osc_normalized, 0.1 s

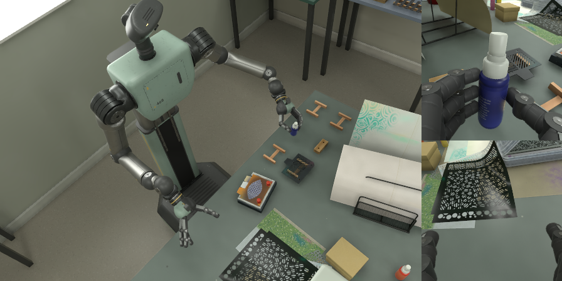R 538 -242 962, 82 5 -58, 7 -100 0, 126, tips 0 -76 145, 23 99 133, 0 74 146, -23 102 129. L 438 436 880, 85 -39 -36, -43 -90 -4, 28, tips 0 24 144, 23 -21 147, 0 -21 146, -23 -21 147. Base. Camera 1108 -444 2293, -52 31 -80, 66 73 -15

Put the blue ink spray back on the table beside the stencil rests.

[0.000, 0.000, 0.000, 0.000, 0.000, 0.000, -1.00, 0.000, 0.000, 0.000, 0.000, 0.000, 0.000, 0.000, 0.000, 0.000, 0.000, 0.000, 0.000, -0.005, 0.049, -0.034, -0.058, -0.063, -0.076, 0.79, 0.000, 0.000, 0.000, 0.000, 0.000, 0.000, 0.000, 0.000, 0.000, 0.000, 0.000, 0.000, 0.000, 0.000, 0.000]
